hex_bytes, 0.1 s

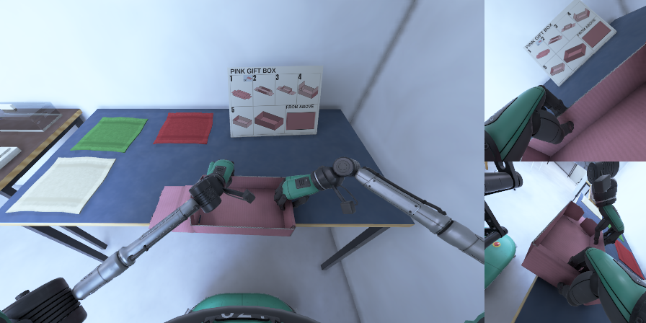R 149 543 291, -7 100 1, -100 -7 4, 7, tips 16 38 123, 20 60 125, 4 60 124, -13 61 121, -28 60 109. L -46 522 389, 5 94 34, -16 34 -93, 0, tips 16 -36 124, 22 -50 126, 5 -49 122, -12 -48 119, -27 -50 109. Base. Head 0 44. Camera 576, 0 74 67, 100 0 0

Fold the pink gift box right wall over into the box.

80080F7DB800800800FFF80074D84080085A82680082680D80080080080D80D800800800800800800800FFF800800800800800800800800800800800800800800800800800800800800
